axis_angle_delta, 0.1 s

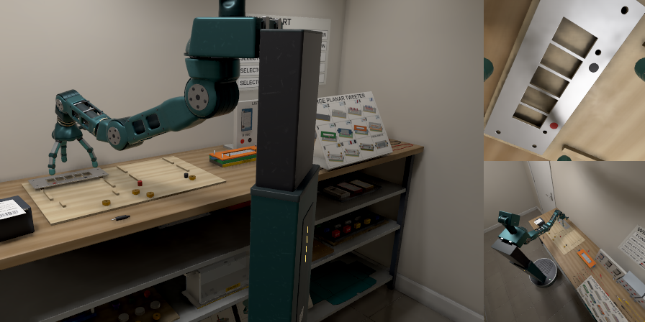R 699 -149 72, 0 0 -100, -86 51 0, 146, tips 0 -81 152, 70 40 153, -70 41 152. Base. Camera -334 879 503, 34 -89 -29, -93 -36 2

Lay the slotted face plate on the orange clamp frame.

position: 0.1 0.3 -1.8; rotation: 0.01 0.01 1.00 0.5; gripper: 14.5; index: 0.0 0.0 0.0; middle: 0.1 0.0 0.0
base: 0.0 0.0 0.0
